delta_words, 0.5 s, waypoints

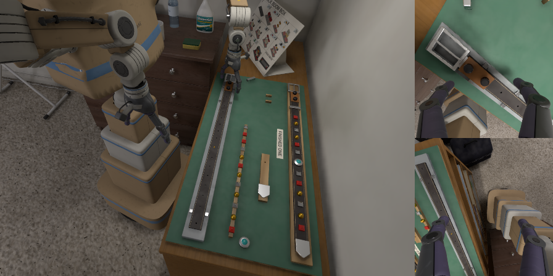R -162 543 489, 1 100 1, -89 0 46, 126, tips 0 -74 146, 0 74 147. L 139 691 942, 0 100 0, 54 0 -84, 112, tips 0 64 146, 0 -64 147. Base. Camera 757, 3 76 65, 100 -4 0

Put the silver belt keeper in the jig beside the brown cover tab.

R right 0i500500500 L right 65 away 56 ccw 43 close 31t500488500i500521500 B500500500
